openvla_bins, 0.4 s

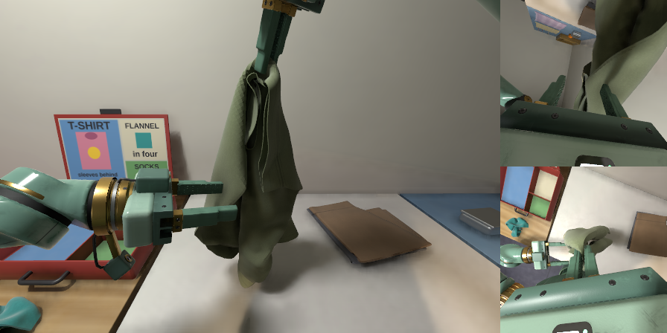R 24 -158 274, -21 76 62, 82 -21 54, 6. L -46 52 283, 90 3 44, -40 -37 84, 66. Base. Head 0 24. Camera 488, 0 -91 -41

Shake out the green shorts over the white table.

128 128 128 128 128 128 16 131 128 124 128 128 128 134 128 128 128 128 128
